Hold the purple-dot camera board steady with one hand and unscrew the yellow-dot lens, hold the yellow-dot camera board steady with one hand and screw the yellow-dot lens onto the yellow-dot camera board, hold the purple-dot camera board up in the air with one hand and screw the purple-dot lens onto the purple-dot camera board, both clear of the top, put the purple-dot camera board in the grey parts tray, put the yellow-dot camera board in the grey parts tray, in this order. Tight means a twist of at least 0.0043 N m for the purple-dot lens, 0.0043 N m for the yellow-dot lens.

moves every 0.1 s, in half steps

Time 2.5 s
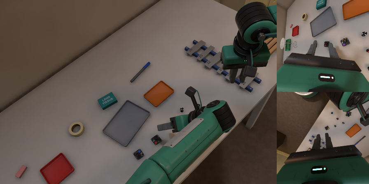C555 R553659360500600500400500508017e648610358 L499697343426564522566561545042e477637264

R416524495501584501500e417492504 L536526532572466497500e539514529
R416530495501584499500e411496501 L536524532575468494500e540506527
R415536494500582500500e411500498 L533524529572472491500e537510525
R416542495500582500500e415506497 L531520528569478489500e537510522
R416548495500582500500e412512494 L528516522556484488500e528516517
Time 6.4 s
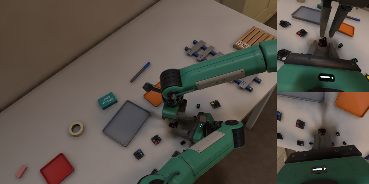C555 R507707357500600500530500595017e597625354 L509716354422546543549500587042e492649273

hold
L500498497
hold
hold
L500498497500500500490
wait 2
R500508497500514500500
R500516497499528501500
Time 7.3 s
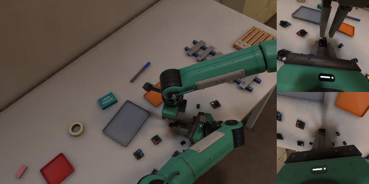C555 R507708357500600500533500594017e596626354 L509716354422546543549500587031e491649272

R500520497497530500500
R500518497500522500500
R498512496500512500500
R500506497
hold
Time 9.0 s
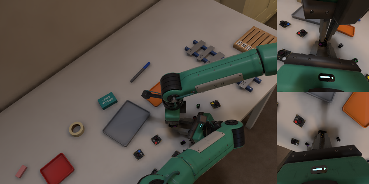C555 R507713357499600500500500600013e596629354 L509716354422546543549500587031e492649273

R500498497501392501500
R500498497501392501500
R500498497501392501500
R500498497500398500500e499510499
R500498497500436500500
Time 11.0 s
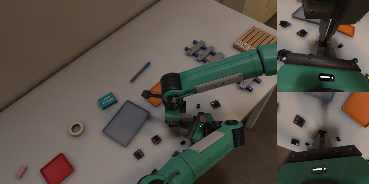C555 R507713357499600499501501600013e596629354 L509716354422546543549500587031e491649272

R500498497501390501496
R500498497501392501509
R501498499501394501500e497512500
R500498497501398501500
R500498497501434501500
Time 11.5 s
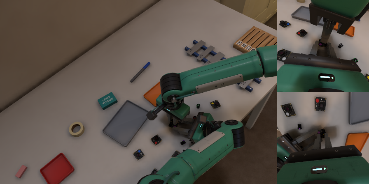C555 R507713357500600500419500558013e597632355 L509716354422546543549500587031e491649272

R500498497500482500510
R500496497500540500504
R500496497499584499497
R501496499499604499500e493492496
R501498499499608499500
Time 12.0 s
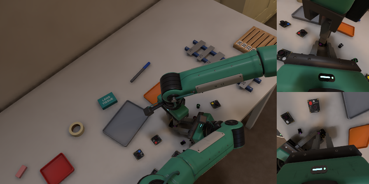C555 R507713357500600499447500584020e597631354 L509716354422546543549500587031e491649272

R500498497501608499497
R500498497500608497500
R500498497499608499500e491488495
R501498499500602500500
R500498497500564500500
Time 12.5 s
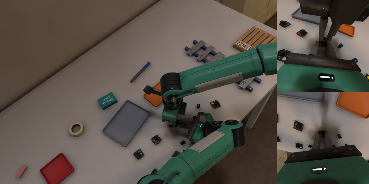C555 R507712357499600500539501592017e596627354 L509716354422546543549500587031e491649273

R500500497500518500497
R500498500500460500496
R501498499501416501500
R500498497501396501500
R500498497501392501497
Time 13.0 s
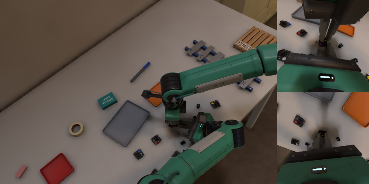C555 R507713357499600499501501600014e596629354 L509716354422546543549500587031e492649273

R500498497501392501496
R500498497501392501509e496508499
R500498497501392501500
R500498497501400501500
R500498497501436501500
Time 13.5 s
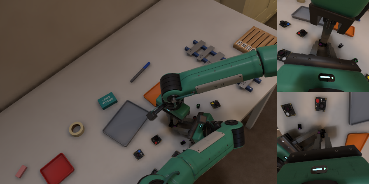C555 R507713357500600500418500558013e597632354 L509716354422546543549500587031e491649273

R500498497500474500500
hold
hold
hold
hold
R500496497500548500510
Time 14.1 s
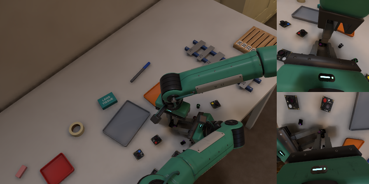C555 R507713357500600500412500548013e597632354 L509716354422546543549500587031e491649272

R500496497500594500504
R501496499499614499500
R501498499499614499497e491488495
R500498497499616499500
R500498497500616497500
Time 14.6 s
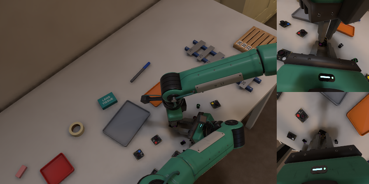C555 R507712357499600499499501600020e596629354 L509716354422546543549500587031e491649273

R500498497500616497497
R501500499501608499500
R500498497500568500500
R500498497500520500497
R501498499501458501500
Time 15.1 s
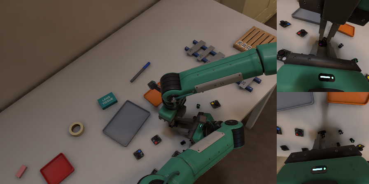C555 R507713357499600500553501585014e595627353 L509716354422546543549500587031e491649272

R500498497501410501497
R500498497501388501500
R500498497501386501500e497512500
R500498497501386501500
R500498497501384501500
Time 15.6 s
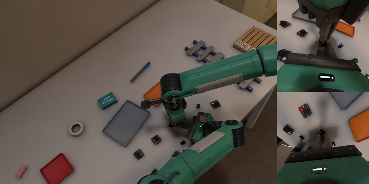C555 R507713357499600500457500590013e596630354 L509716354422546543548500587031e491649272

R500498497501384501496
R500496497500392500509
R500498497500430500500
R500498497500482500510
R500496497500542500505
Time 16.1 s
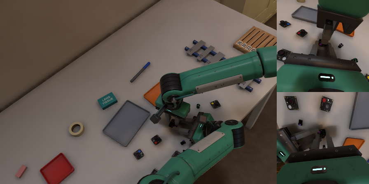C555 R507713357500600500415500553023e597633355 L509716354422546543549500587031e491649272

R500496497500588500500e493490496
R500496497500612500500
R500498497499616499500
R501498499499616499500
R501498499499616499500e491488495
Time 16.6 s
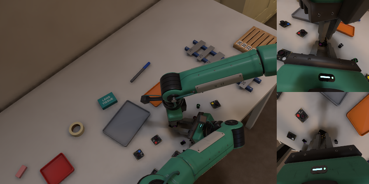C555 R507712357499600500499500600018e596630354 L509716354422546543549500587031e491649272

R500498497499616499500
R500498497500608497500
R501500499501570499500
R501498499500520500497
R501498499501458501496
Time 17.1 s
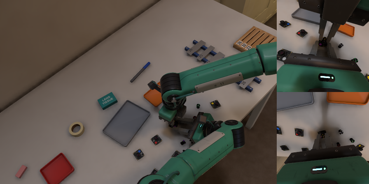C555 R507712357499600499553501585014e595627353 L509716354422546543549500587031e491649272

R500498497501410501500
R500498497501388501497
R500498497501384501500
R500498497501384501500e497514500
R500498497501384501496
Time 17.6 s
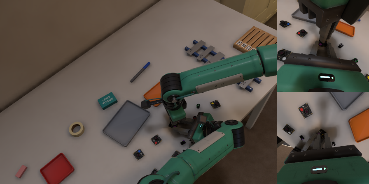C555 R507713357499600500467500594013e597631354 L509716354422546543549500587031e491649272

R500498497501384501509
R500498497501392501500
R500498497500432500500
R500498497500482500510
R500496497500542500504e494498498
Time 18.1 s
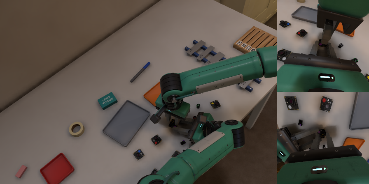C555 R507713357500600500415500553023e597633355 L509716354422546543549500587031e491649272

R500496497499588499497
R500496497499610499500
R500498497499616499500e488490495
R500498497500616500497
R500498497501616499500
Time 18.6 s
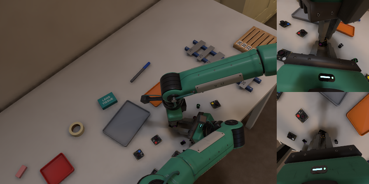C555 R507712357499600500499500600017e596629354 L509716354422546543549500587031e491649273

R501500499500614497500
R500498500499608499500
R501500499500570500500
R500498497500518500497
R500498497500458500496e494504498
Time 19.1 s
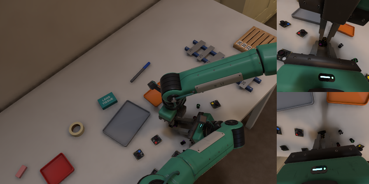C555 R507713357500600500553501585014e596628354 L509716354422546543549500587031e491649272

R500496497501410501500
R500496497501388501497
R500498497501384501500
R501498499501386501496
R500498497500384503509
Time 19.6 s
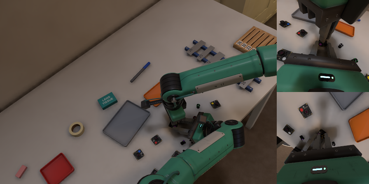C555 R507713357500600500457500591013e596631354 L509716354422546543549500587031e491649273

R500498497501384501500e497514500
R500498497501392501500
R500498497500430500500
R500498497500474500500
hold
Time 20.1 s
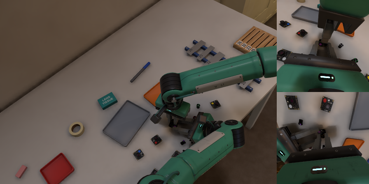C555 R507713357500600500412500548013e597633355 L509716354422546543549500587031e491649272

hold
R500496497500546500510
R500496497500592500504e493488496
R500494497499614499500
R501496499499616499500
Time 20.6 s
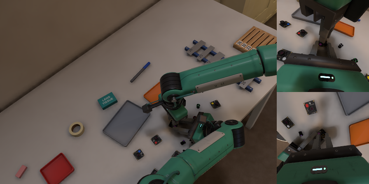C555 R507712357499600500449500586017e597630354 L509716354422546543549500587031e492649273

R501498499499616499500
R501498499500614497500
R500496497500614497500
R500496497501616499500e490486494
R500498497500616500500
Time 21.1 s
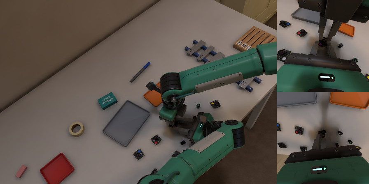C555 R507712357500600500558500582017e596628354 L509716354422546543549500587031e492649273

R500498497499614499500
R501498499499616499500
R501498499500616497500
R500500497500616497500e487486491
R500500497500616497500
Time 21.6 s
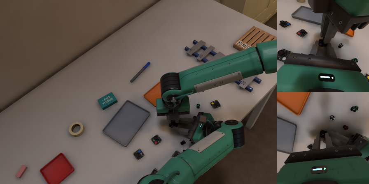C555 R507712357500600500600500501017e594624352 L509716354422546543549500587031e491649272

R500498497500616500500
R501498499500608500500
R501498499499568499500
R500496497500518500497
R500498497500456500496
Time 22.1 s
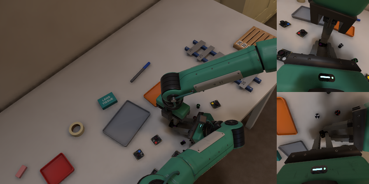C555 R507712357499600500579501439014e593621351 L509716354422546543549500587031e491649272

R500498497501406501500
R501498499501382501497e502520504
R501498499501378501500
R500498497501378501500
R499498499501378501496
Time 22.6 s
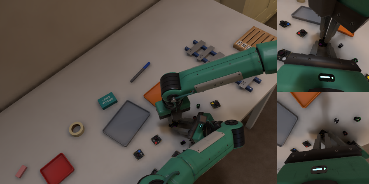C555 R507712357500600500592500539013e595625353 L509716354422546543549500587031e491649272

R500498497501378501509
R500498497500376503500e500516503
R500498497500376503500
R500498497500376503500
R500498497501378501500
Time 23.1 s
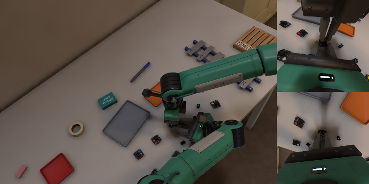C555 R507712357500600500505500600013e596629354 L509716354422546543549500587031e491649272

R500498497501378501500
R500498497500378503500
R500498497500376503500e497510500
R500498497501376501500
R498498496501386501500
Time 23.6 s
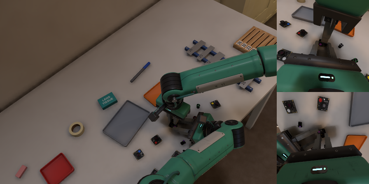C555 R507712357500600500413500549013e597631355 L509716354422546543549500587031e491649272

R498498496500426500500
R500498497500480500510
R500496497500544500504
R501498499499594499497
R501496499499618499500
